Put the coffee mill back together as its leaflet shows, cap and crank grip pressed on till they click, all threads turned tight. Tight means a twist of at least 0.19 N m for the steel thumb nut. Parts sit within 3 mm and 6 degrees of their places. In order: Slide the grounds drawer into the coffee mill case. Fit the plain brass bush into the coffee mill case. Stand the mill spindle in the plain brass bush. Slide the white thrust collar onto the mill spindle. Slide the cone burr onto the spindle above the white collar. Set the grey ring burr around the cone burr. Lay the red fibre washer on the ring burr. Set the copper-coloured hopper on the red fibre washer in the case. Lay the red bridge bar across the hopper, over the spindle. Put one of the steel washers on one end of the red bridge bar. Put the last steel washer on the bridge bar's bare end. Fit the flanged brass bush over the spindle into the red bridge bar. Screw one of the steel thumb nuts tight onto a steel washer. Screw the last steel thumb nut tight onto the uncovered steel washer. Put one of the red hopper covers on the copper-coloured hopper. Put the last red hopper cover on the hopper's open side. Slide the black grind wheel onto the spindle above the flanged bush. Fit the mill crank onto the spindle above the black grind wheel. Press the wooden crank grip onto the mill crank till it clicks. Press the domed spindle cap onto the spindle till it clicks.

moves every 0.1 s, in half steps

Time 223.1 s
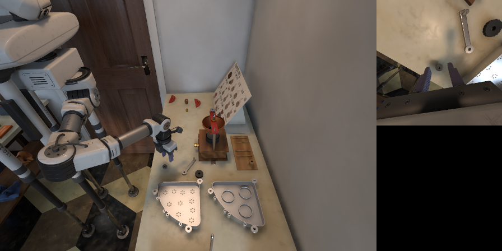C542 R466685392500600500578500437041e403604331

R474532482500472500500
R488514492500486500500
hold
R500500500
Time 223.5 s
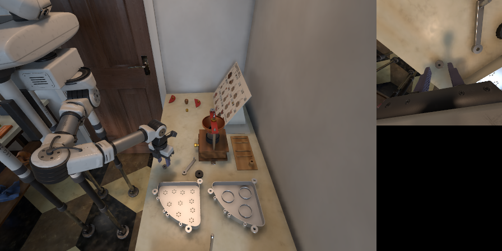C542 R462689389500600500585500448041e399605330

hold
hold
R500508500
R499518498
R499528498
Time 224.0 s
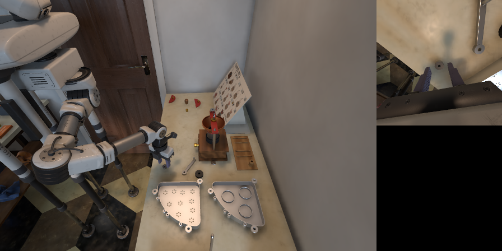C542 R462692389500600500585500448041e399606330

R499534498501500502500
R499530498e503522501
R499522498e500516500
Re501512502
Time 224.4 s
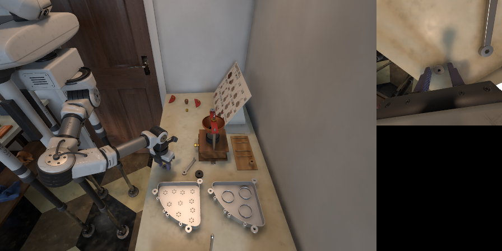C542 R462698389499600500585501448041e400610330

R500502500
hold
R500500500500500500460
hold
hold
